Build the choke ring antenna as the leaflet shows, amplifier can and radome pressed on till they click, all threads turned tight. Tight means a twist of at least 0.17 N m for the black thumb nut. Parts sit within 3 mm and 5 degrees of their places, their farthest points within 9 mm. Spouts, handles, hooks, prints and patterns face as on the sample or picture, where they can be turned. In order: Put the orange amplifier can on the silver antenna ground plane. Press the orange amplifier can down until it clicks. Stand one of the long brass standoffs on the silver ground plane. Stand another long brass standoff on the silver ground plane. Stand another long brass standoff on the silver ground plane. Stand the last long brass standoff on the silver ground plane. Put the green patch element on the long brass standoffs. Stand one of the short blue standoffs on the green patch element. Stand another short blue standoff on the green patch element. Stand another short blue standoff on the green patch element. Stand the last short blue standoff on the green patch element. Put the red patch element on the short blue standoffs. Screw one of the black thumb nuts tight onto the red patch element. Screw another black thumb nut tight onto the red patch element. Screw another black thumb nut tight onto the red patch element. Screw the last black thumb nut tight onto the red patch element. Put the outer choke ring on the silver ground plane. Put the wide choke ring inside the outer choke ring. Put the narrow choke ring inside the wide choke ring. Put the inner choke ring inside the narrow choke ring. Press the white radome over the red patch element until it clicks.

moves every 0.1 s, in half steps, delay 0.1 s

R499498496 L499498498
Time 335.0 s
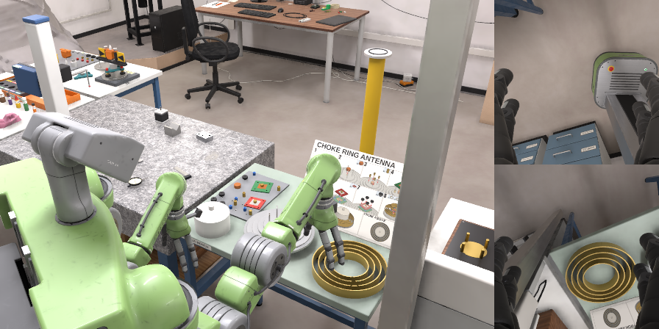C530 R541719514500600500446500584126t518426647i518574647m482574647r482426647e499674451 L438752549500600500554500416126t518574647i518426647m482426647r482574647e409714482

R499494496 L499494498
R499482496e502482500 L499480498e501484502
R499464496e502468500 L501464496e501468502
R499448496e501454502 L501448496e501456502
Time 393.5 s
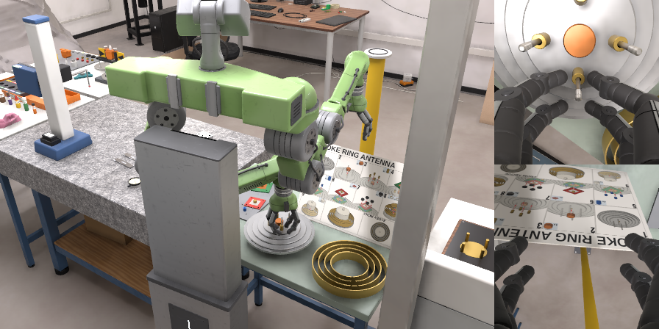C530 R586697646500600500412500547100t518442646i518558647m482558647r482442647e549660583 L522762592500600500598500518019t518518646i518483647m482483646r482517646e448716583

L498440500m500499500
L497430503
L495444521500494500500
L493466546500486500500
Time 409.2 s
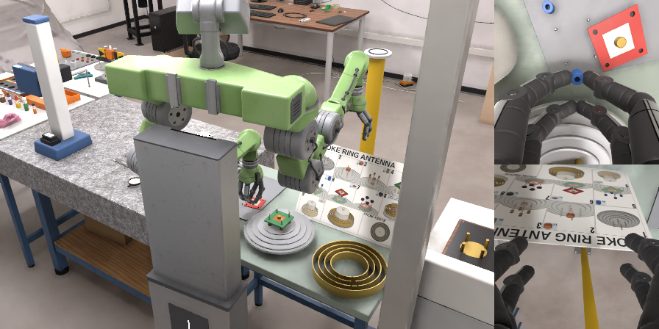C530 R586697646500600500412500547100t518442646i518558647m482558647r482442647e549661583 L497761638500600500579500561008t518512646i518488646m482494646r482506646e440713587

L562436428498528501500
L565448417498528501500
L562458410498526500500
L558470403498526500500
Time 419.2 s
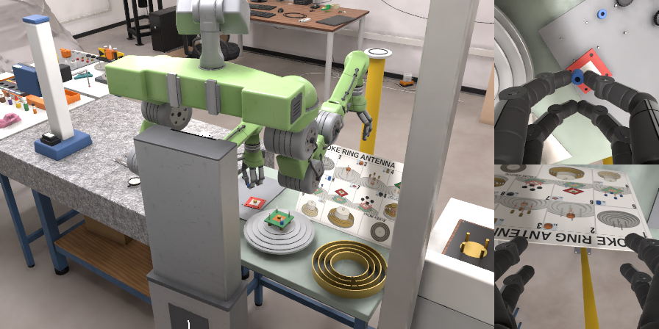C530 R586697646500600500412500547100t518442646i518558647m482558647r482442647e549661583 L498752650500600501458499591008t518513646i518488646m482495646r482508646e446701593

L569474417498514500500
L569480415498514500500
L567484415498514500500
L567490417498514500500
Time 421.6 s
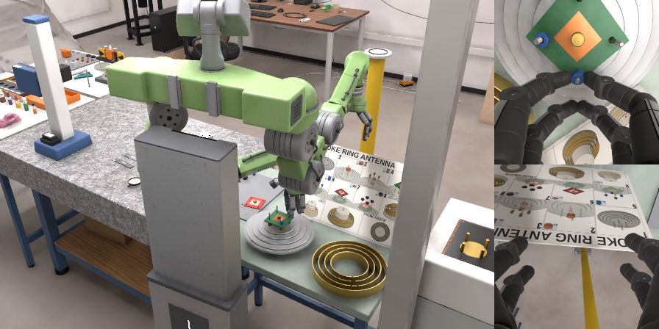C530 R586697646500600500412500547100t518442646i518558647m482558647r482442647e549661583 L534755607500600500482500598008t518513646i518488646m482495646r482508646e459700588

hold
hold
hold
Lt500497499i500504498m500505498r500495498
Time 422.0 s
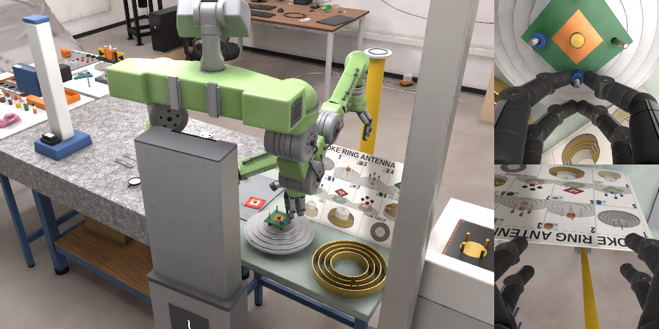C530 R586697646500600500412500547100t518442646i518558647m482558647r482442647e549661583 L534757608500600500482500598008t518513646i518488646m482495646r482508646e459701588

Lt500499500i500501500m500502500r500498500
Lt500501500i500499500m500499500r500501500
Lt500501500i500499500m500499500r500501500
Lt500502500i500498500m500498500r500502500
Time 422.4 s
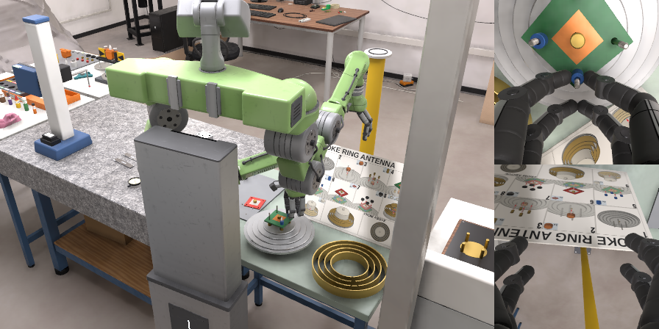C530 R586697646500600500412500547100t518442646i518558647m482558647r482442647e549661583 L534757607500600500482500598011t518514646i518487646m482494647r482509647e459701588

Lt500503500i500497500m500497500r500503500
Lt500505500i500495500m500494500r500507500
Lt500503500i500497500m500489500r500508500
Lt500501500i500498500
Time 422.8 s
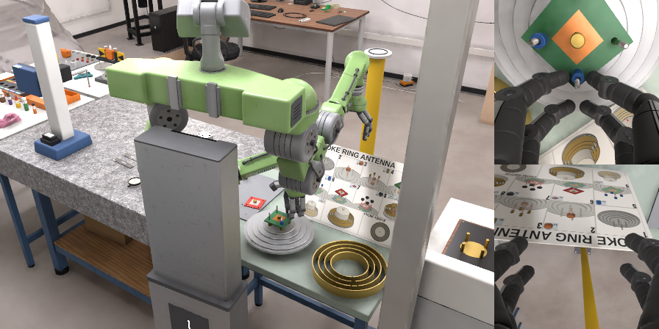C530 R586697646500600500412500547100t518442646i518558647m482558647r482442647e549661583 L534757607500600500482500598016t518517646i518484646m482491647r482512647e459701588

hold
L498496500
L498482500
L498464500
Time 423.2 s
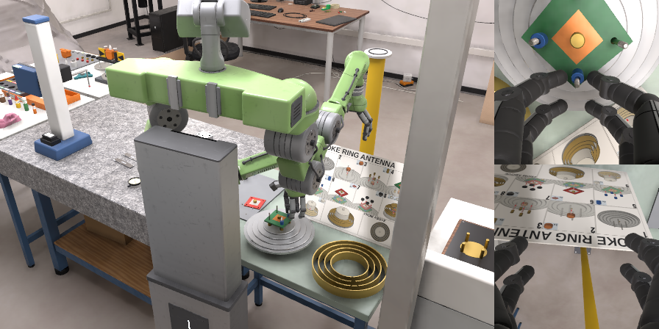C530 R586697646500600500412500547100t518442646i518558647m482558647r482442647e549661583 L534757608500600500482500598019t518518646i518483646m482482647r482518647e459701588

L498436501500502500500
L494416509
L489408528500504500500
L482416551500508500500
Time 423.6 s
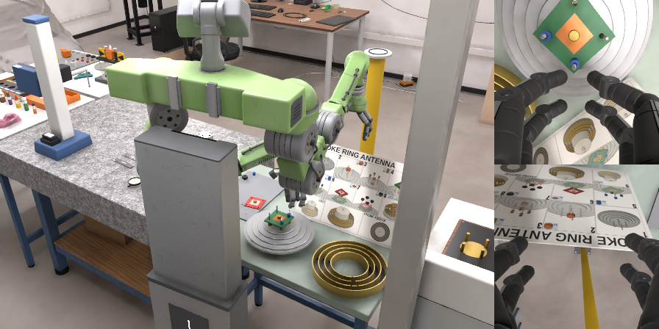C530 R586697646500600500412500547100t518442646i518558647m482558647r482442647e549661583 L534745608500600500483500598019t518518646i518482646m482482647r482518647e460696589

L476440577500510500500
L470468594500508502500
L468490603500508502500
L468500603502508500500
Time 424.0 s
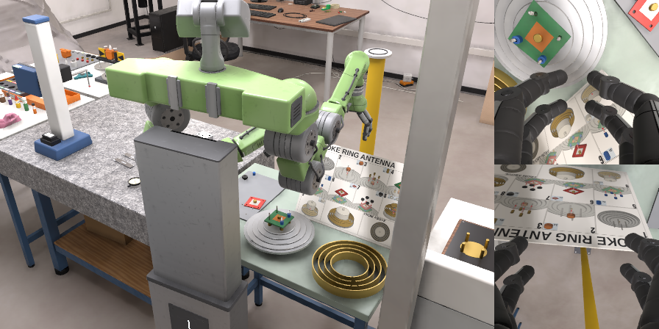C530 R586697646500600500412500547100t518442646i518558647m482558647r482442647e549661583 L529733625500600499489501599019t518518646i518482646m482482647r482518647e460690593

L465504605502508500500
L466508603502508500500
L466510603502508500500
L468512603502508499500
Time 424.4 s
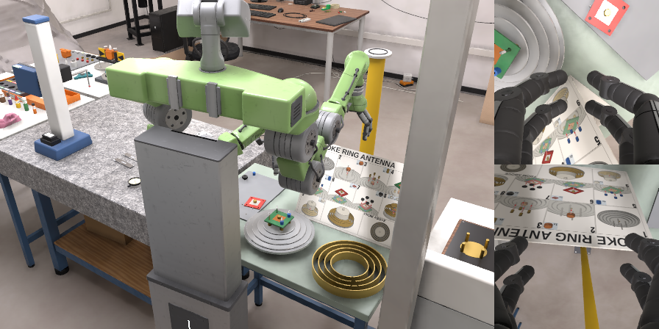C530 R586697646500600500412500547100t518442646i518558647m482558647r482442647e549661583 L522734647500600499495501600019t518518646i518482646m482482647r482518647e462690601

L468516603502510499500
L468520601502510500500
L468522601502508500500
L470526600502508499500
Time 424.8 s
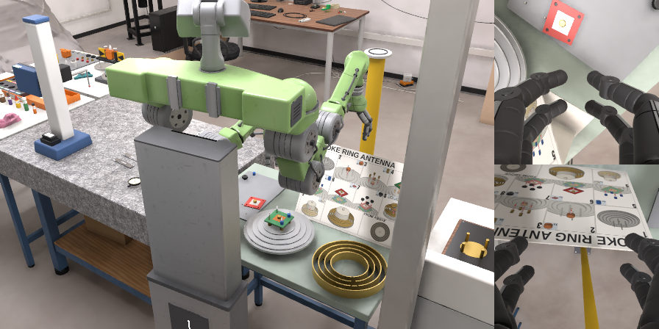C530 R586697646500600500412500547100t518442646i518558647m482558647r482442647e549661583 L516738668500600499501501600019t518518646i518482646m482482647r482518647e464692612

L470530600502508499500
L469534598502508499500
L469540596502508500500
L470548594504508501500
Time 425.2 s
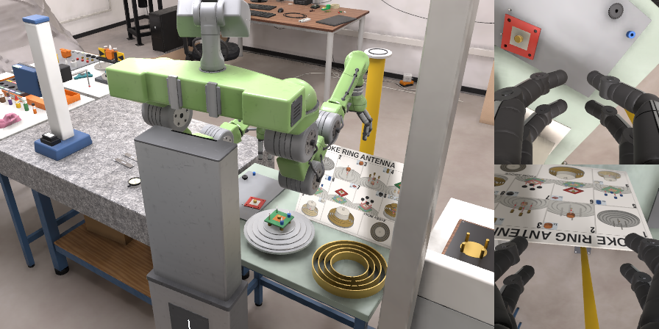C530 R586697646500600500412500547100t518442646i518558647m482558647r482442647e549661583 L510744689500600498507502600019t518518646i518482646m482482647r482518647e466692625

L473556588504508499500
L477564581504508499500
L481572563502508499500
L487572546502508499500
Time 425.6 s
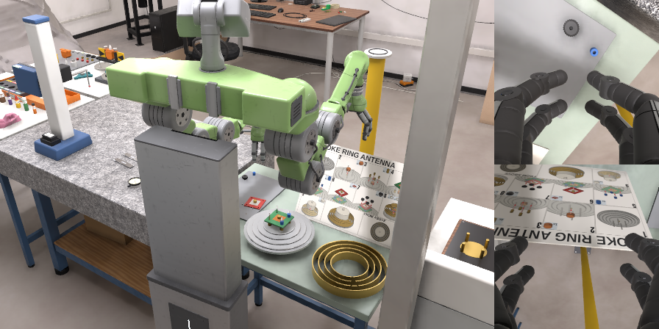C530 R586697646500600500412500547100t518442646i518558647m482558647r482442647e549661583 L505756707500600499513502599019t518518646i518482646m482482647r482518647e467690638

L492560525504506499500
L497540512
L500522500
hold
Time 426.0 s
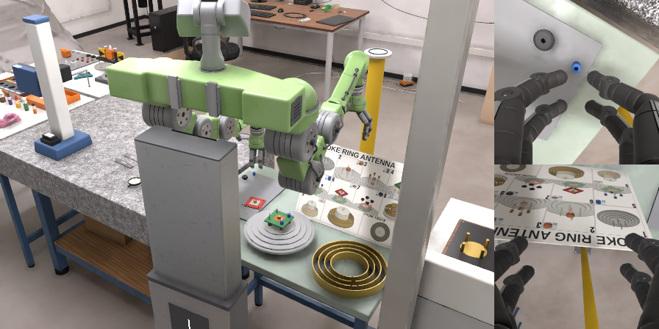C530 R586697646500600500412500547100t518442646i518558647m482558647r482442647e549661583 L503767713500600499516501599019t518518646i518482646m482482647r482518647e468688645

L499500494
hold
L499498496500502500500
hold
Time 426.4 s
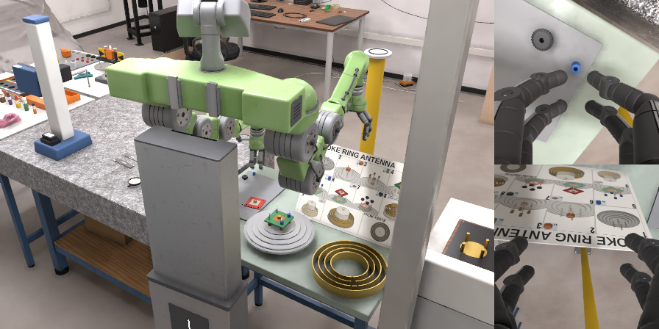C530 R586697646500600500412500547100t518442646i518558647m482558647r482442647e549661583 L503768712500600500516500599019t518518646i518482646m482482647r482518647e468688645

hold
L499508494
L500520492
L500532492
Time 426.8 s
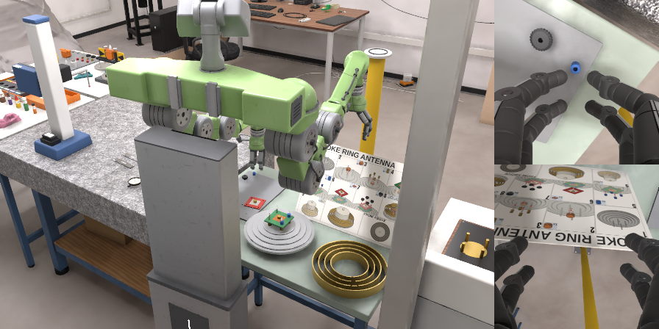C530 R586697646500600500412500547100t518442646i518558647m482558647r482442647e549661583 L504769712500600500517500599019t518518646i518482646m482482647r482518647e468688645

L501536494
L499530496e513462522
L497520495e510460519
L496508493e506474510
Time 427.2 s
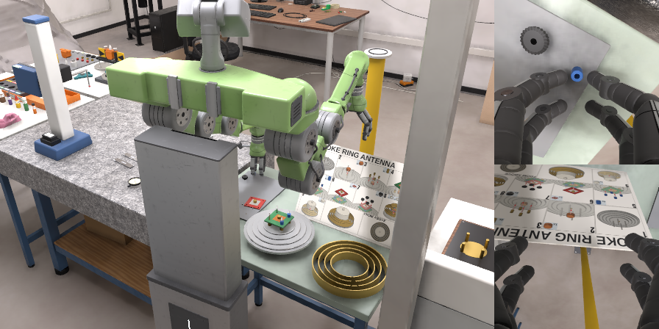C530 R586697646500600500412500547100t518442646i518558647m482558647r482442647e549661583 L504776712500600499517501599019t518518646i518482646m482482647r482518647e470684648

Le501490502
hold
hold
Lt500498500i500502500m500503500r500497500
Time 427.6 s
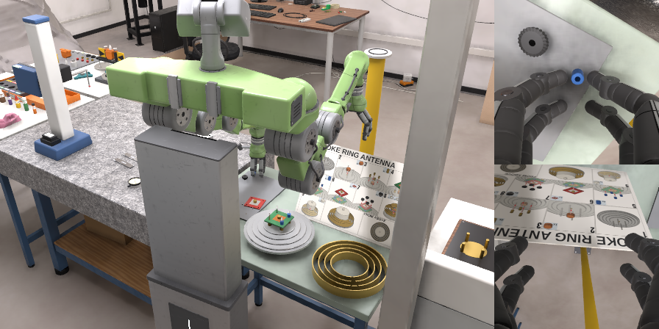C530 R586697646500600500412500547100t518442646i518558647m482558647r482442647e549661583 L504777712500600500517500599019t518518646i518482646m482482647r482518647e471681650

Lt500496500i500505500m500505500r500495500
Lt500496500m500505500r500495500
Lt500496500i500505500m500506500r500495500
Lt500496500i500505500m500506500r500495500
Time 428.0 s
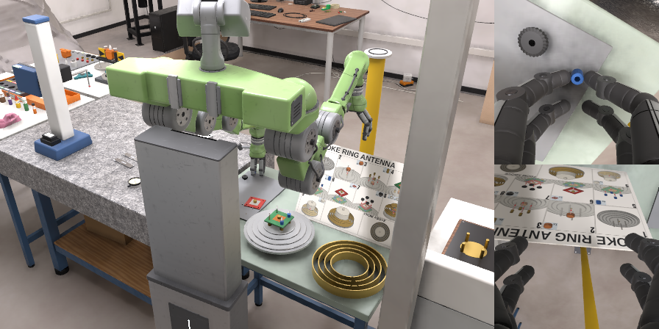C530 R586697646500600500412500547100t518442646i518558647m482558647r482442647e549661583 L504777712500600500517500599012t518514646i518486647m482486647r482514647e471681650

Lt500501500i500501500m500506500r500495500
Lt500501500m500506500r500495500
Lm500505500r500495500
Lt500497500i500504499m500503499r500498499
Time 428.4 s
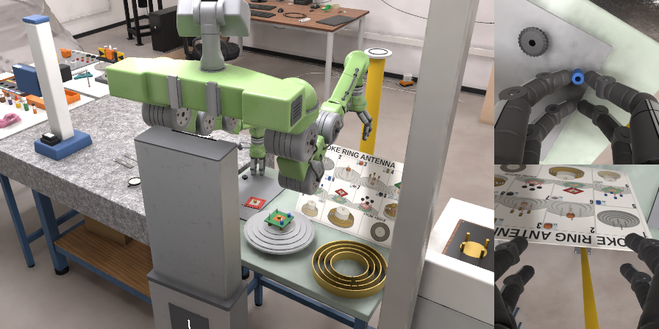C530 R586697646500600500412500547100t518442646i518558647m482558647r482442647e549661583 L504777712500600500517500599011t518515647i518487647m482492647r482509647e471681650

Lt500494498i500509497m500506496r500494497
L497494495
L499484496t500494498m500506497r500494497e496520493
L500474490500498500500
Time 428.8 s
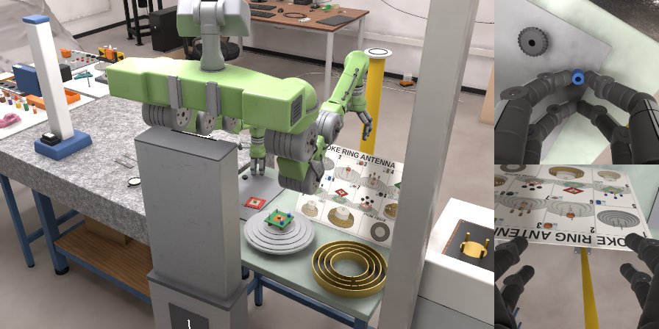C530 R586697646500600500412500547100t518442646i518558647m482558647r482442647e549661583 L504777712500600500517500599008t518513647i518489647m482494646r482507646e471681650

L500472465500486500500i500508497
L503474443500474500500
L507474417500460500500
L513468402500448500500
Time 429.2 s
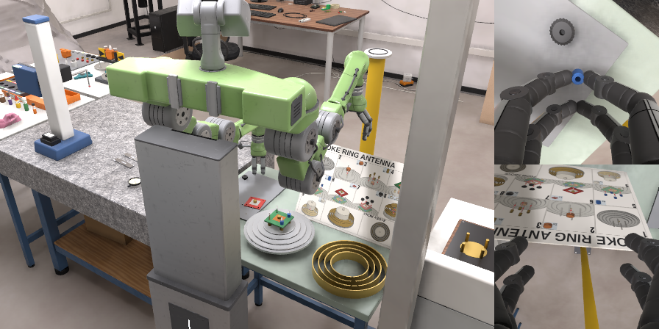C530 R586697646500600500412500547100t518442646i518558647m482558647r482442647e549660583 L505772705500600500505500600008t518513647i518489647m482494646r482507646e467692640

L515466393498440500500
L515466393498436500500
L514468395498436500500
L514468395498438501500
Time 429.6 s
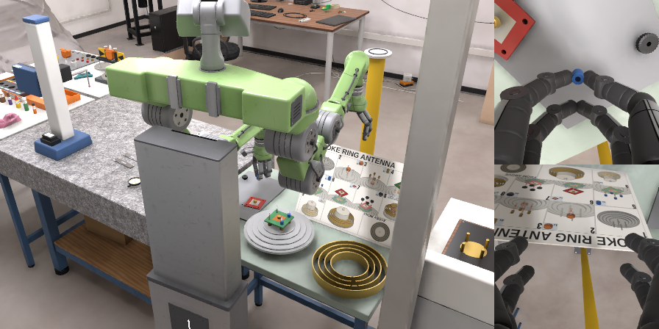C530 R586697646500600500412500547100t518442646i518558647m482558647r482442647e549660583 L508766687501600501469499595008t518513647i518489647m482494646r482507646e463699622

L516468395498438501500
L517468393496436499500
L514468395496436499500
L515468393498436500500
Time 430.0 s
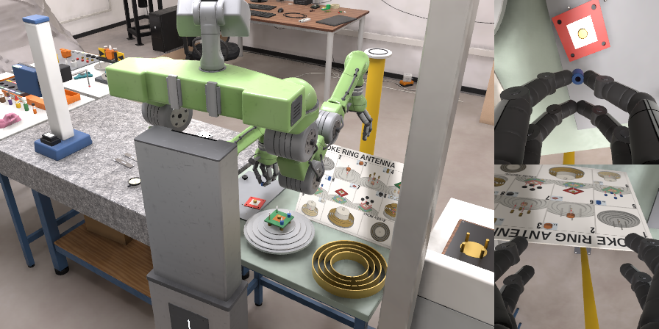C530 R586697646500600500412500547100t518442646i518558647m482558647r482442647e549660583 L511758663501600501427500569008t518513647i518489647m482494646r482507646e458700608

L514468395498438501500
L514468395498438500500e479488456
L516468395496438499500e480498461
L516468395498436500500e483502465
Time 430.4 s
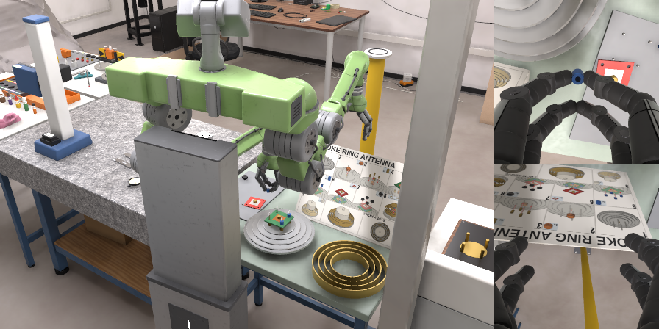C530 R586697646500600500412500547100t518442646i518558647m482558647r482442647e549660583 L514751642500600502405500531008t518513647i518489647m482494646r482507646e453697596

L515470401498440501500e486502472
L511472408498446501500e489500477
L509478428496458499500e493502484
Re501498502 L506486450498470500500e498506491
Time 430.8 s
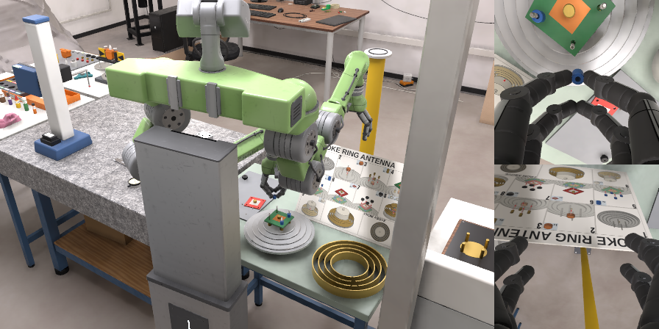C530 R586697646500600500412500547100t518442646i518558647m482558647r482442647e549661583 L517745623500600501400500492008t518513647i518489647m482494646r482507646e449697589

L502494474498484500500e503504497
Le504500501
L499498498
hold
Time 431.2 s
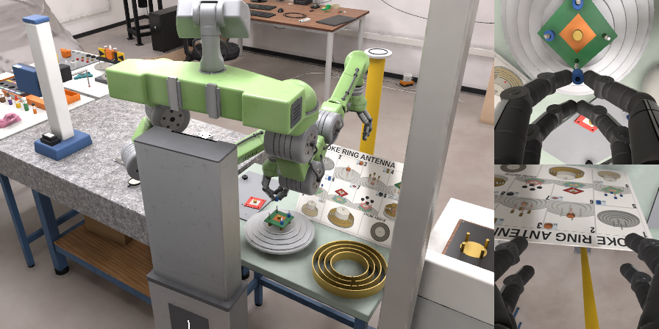C530 R586697646500600500412500547100t518442646i518558647m482558647r482442647e549660583 L518744618500600500402500482008t518513647i518489647m482494646r482507646e448698588

L499500498
L500512498
L500526498
L500530498
L500524498
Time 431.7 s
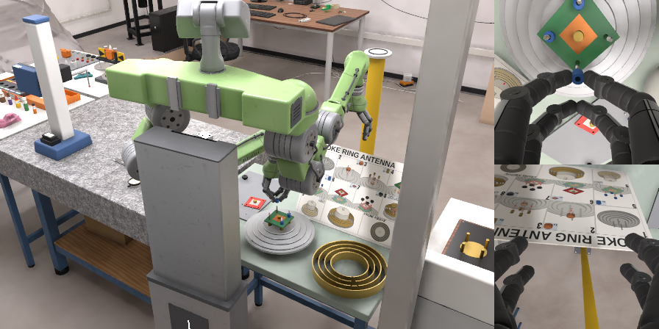C530 R586697646500600500412500547100t518442646i518558647m482558647r482442647e549660583 L518747618500600500402500482008t518513647i518489647m482494646r482507646e448699588

L498524500
L498528500
L499532498
L499532498
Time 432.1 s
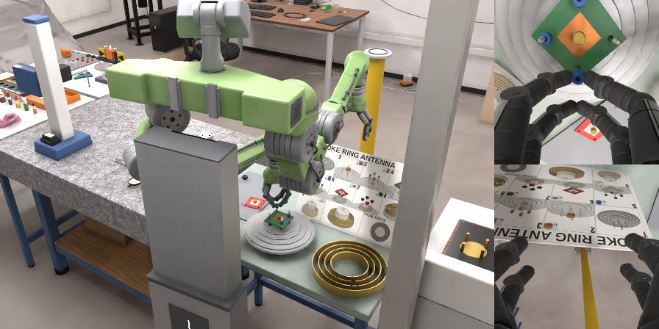C530 R586697646500600500412500547100t518442646i518558647m482558647r482442647e549660583 L518752618500600500402500482008t518513647i518489647m482494646r482507646e448702588

L499522498
hold
hold
hold
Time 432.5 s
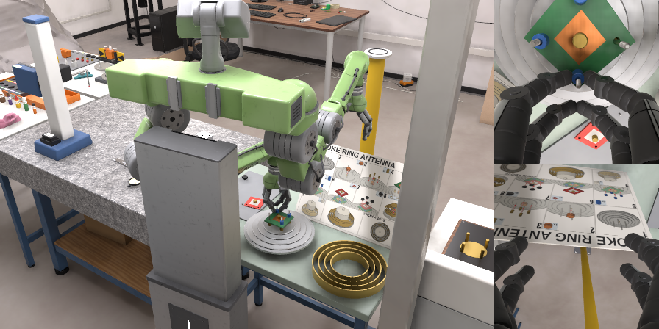C530 R586697646500600500412500547100t518442646i518558647m482558647r482442647e549660583 L518757618500600500402500482008t518513647i518489647m482494646r482507646e448704588

Lt500497499i500504499m500504499r500497499
Lt500499500i500501500m500501500r500499500
Lt500501500i500499500m500499500r500501500
Lt500502500i500499500m500498500r500502500
Lt500502499i500498499m500498499
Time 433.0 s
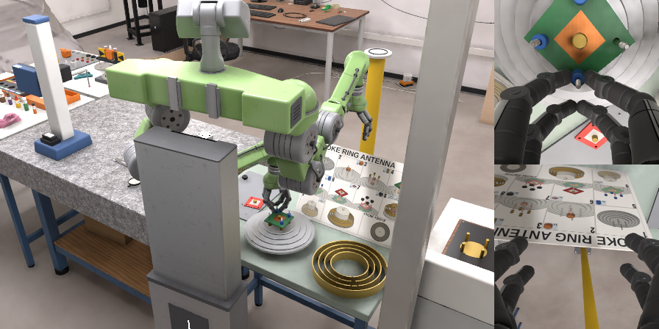C530 R586697646500600500412500547100t518442646i518558647m482558647r482442647e549660583 L518757618500600500402500482009t518514647i518488647m482494647r482507646e448704588

Lt500503500i500497500m500497500r500503500
L498500500t500505500i500495500m500491500r500508500
Lt500502500m500491500r500508500
Lr500507500
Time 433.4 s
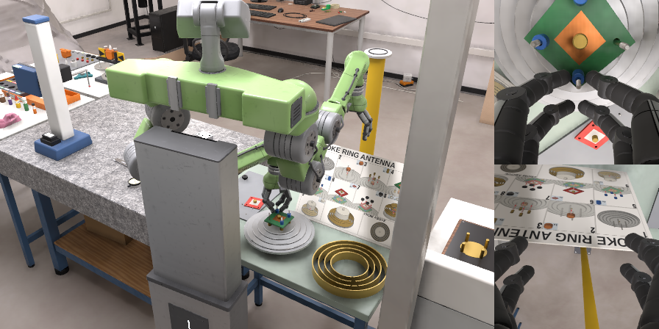C530 R586697646500600500412500547100t518442646i518558647m482558647r482442647e549660583 L518757618500600500402500482016t518517647i518485647m482490646r482511646e448704588

hold
L499492498m500498501
L499478498
L496458499500504500500
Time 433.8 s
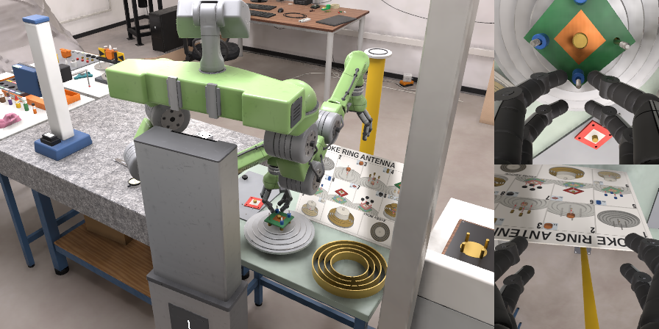C530 R586697646500600500412500547100t518442646i518558647m482558647r482442647e549660583 L518757618500600500402500482020t518518647i518482647m482483646r482517646e448703588

L493436503500514500500
L483428510500530500500e505480505
L466436523500554500500e497490505
L451454536500574502500e487500503
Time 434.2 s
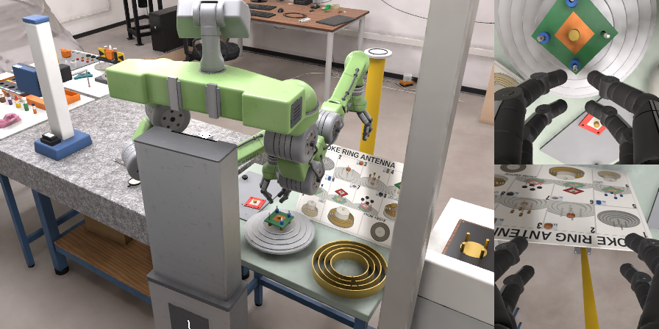C530 R586697646500600500412500547100t518442646i518558647m482558647r482442647e549660583 L517745619501600500400501492020t518518647i518482647m482482647r482518646e448699588

L438476545500582502500
L433496550500582502500
L431510550500582500500
L431518548502582500500e477514495
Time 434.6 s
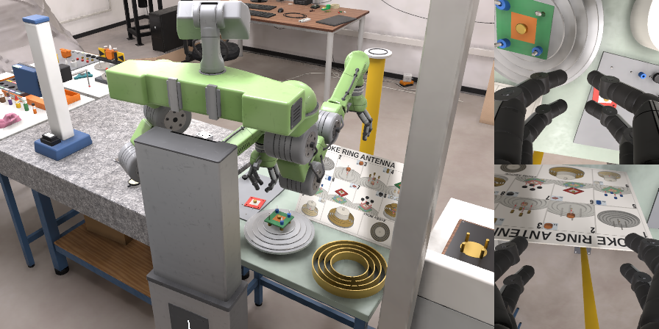C530 R586697646500600500412500547100t518442646i518558647m482558647r482442647e549660583 L506740628500600500411500545020t518518647i518482647m482482647r482518646e444701588

L434528546502582500500e478506491
L436534545501582502500e481504492
L441542544502582500500
L445548541502582500500
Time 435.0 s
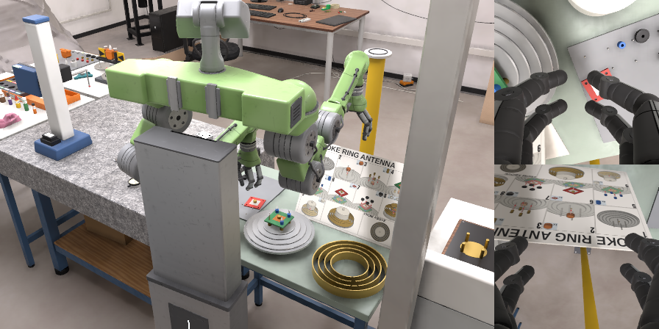C530 R586697646500600500412500547100t518442646i518558647m482558647r482442647e549660583 L492745638500600499450501587020t518518647i518482647m482482647r482518646e439703586

L451556536502582500500
L456562529502582500500
L466568523502580500500
L476564515502572500500
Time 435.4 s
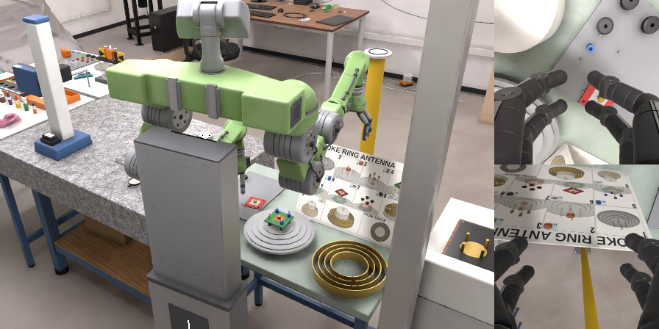C530 R586697646500600500412500547100t518442646i518558647m482558647r482442647e549660583 L482756646500600499505501600020t518518647i518482647m482482647r482518646e437712586

L486550507502556500500
L494532501502536500500
L498516500502518500500
hold
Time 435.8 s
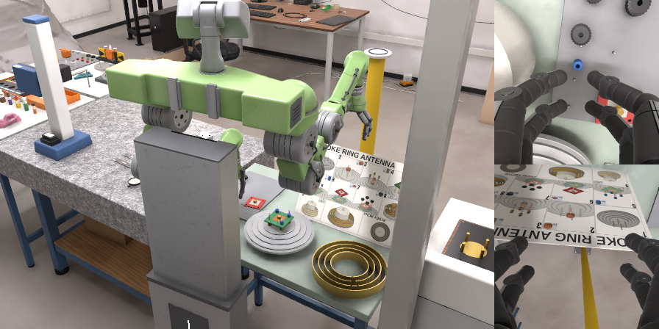C530 R586697646500600500412500547100t518442646i518558647m482558647r482442647e549660583 L479767648500600500544500590020t518518647i518482647m482482647r482518646e437719585

L500498498500500500500
hold
hold
L499510498e498490500
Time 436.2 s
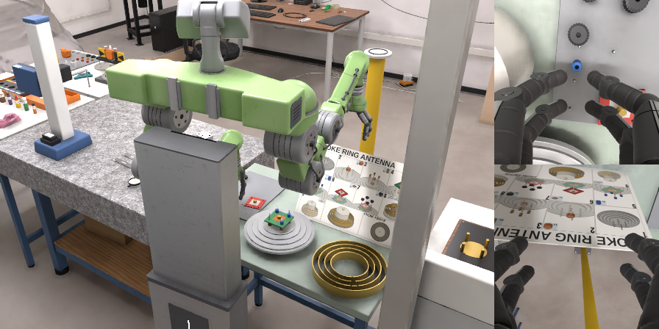C530 R586697646500600500412500547100t518442646i518558647m482558647r482442647e549660583 L479768648500600500546500589020t518518647i518482647m482482647r482518646e437719585

L499522498
L499534498
L499538498
L500532500
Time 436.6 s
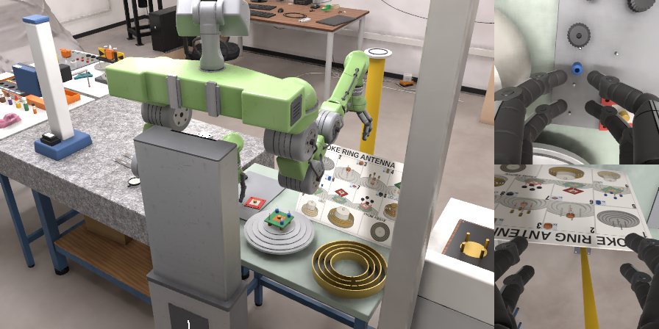C530 R585697646500600500412500547100t518442646i518558647m482558647r482442647e549660583 L479771648500600500546500589020t518518647i518482647m482482647r482518646e436718585

L500524500
L499512498
hold
hold
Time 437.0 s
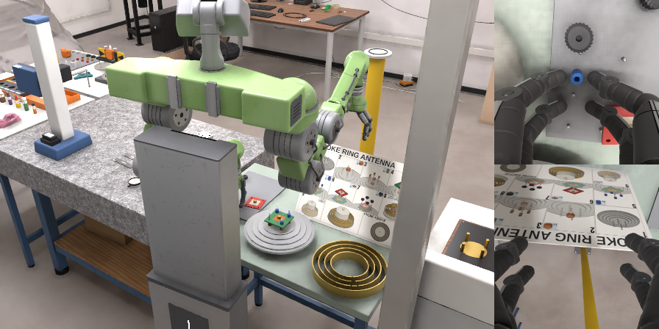C530 R586697646500600500412500547100t518442646i518558647m482558647r482442647e549660583 L479777648500600500546501589020t518518647i518482647m482482647r482518646e436720584

Lt500495500i500506500m500506500r500496501
hold
Lt500495500i500506500m500506500r500495500
Lt500495500i500506500m500506500r500494500
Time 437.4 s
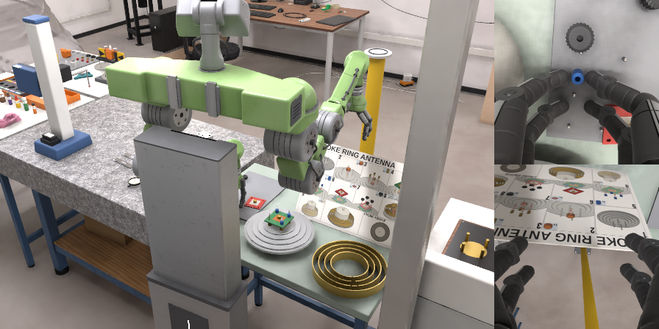C530 R586697646500600500412500547100t518442646i518558647m482558647r482442647e549660583 L479777648500600500546500589013t518515647i518486647m482486647r482516647e436720584

Lt500499500i500501500m500506500r500494500
Li500501499m500506500r500494500
Lm500506499r500494499
Lt500496499i500506498m500503499r500497499
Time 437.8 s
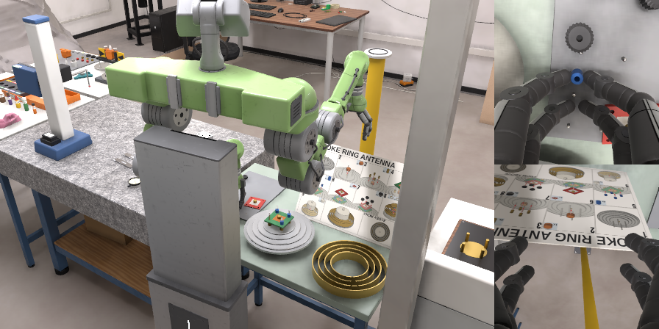C530 R586697646500600500412500547100t518442646i518558647m482558647r482442647e549660583 L479777648500600500546500589011t518514647i518487648m482492647r482509647e436720584

Lt500493498i500510497m500506497r500494497
hold
L500490500t500493497i500510497m500506497r500494497
L500474500
